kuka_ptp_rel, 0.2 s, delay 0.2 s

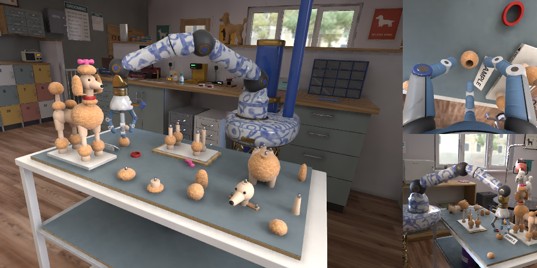R joints 26 60 -38 65 36 66 -50, 483 -420 78, 0 0 -100, 97 -24 0, 58, tips 0 -37 147, 32 19 146, -32 19 146. Torso joints 512. Base. Camera 1176 278 385, -85 -42 -31, -45 89 5

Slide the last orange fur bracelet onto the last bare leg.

PTP_REL {A1 0.00, A2 0.42, A3 0.30, A4 0.53, A5 0.19, A6 -0.90, A7 -0.22}
